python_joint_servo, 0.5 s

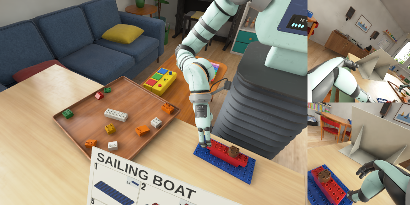R joints 9 31 -17 121 59 -81 53, 407 -150 104, -7 37 -93, 98 20 0, 44, tips 12 11 104, 18 68 105, 4 67 105. L joints 2 80 -45 106 24 39 96, 362 279 153, 10 -98 -16, -99 -11 5, 81, tips 13 10 103, 18 -89 104, 3 -89 105. Torso joints 287. Base. Camera 754 -138 549, -61 -38 -70, -53 85 0
right.servo_j([0.150, 0.539, -0.303, 2.104, 1.036, -1.415, 0.920])
right.gripper.move(0.044)
right.move_thumb(0.012, 0.011, 0.104)
right.move_index(0.018, 0.068, 0.105)
right.move_middle(0.004, 0.067, 0.105)
left.servo_j([0.037, 1.388, -0.782, 1.858, 0.420, 0.685, 1.683])
left.gripper.move(0.081)
left.move_thumb(0.013, 0.010, 0.103)
left.move_index(0.018, -0.089, 0.104)
left.move_middle(0.003, -0.089, 0.105)
torso.move(0.287)
base.move(0.000, 0.000, 0.000)

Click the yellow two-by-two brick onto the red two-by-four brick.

right.servo_j([0.084, 0.652, -0.081, 1.958, 1.155, -1.276, 0.810])
left.servo_j([0.036, 1.391, -0.780, 1.861, 0.422, 0.684, 1.682])
